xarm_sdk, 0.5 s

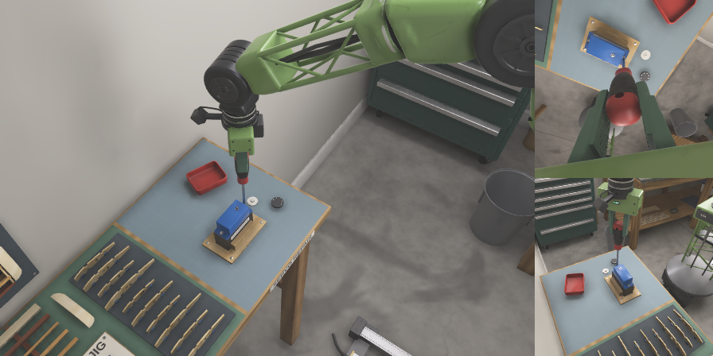R 903 -53 1086, 1 0 -100, 45 -89 0, 31. Base. Camera 599 541 1886, 24 -57 -79, -93 -37 -1
arm.set_servo_cartesian([902.6, -53.4, 1086.1, 179.9, -0.5, 26.9])
arm.set_gripper_position(251)
base.move(0.0, 0.0, 0.0)

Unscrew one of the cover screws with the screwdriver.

arm.set_servo_cartesian([904.6, -54.4, 1083.2, 179.5, 0.0, 74.0])
arm.set_gripper_position(0)
base.move(-0.1, 0.1, 0.0)
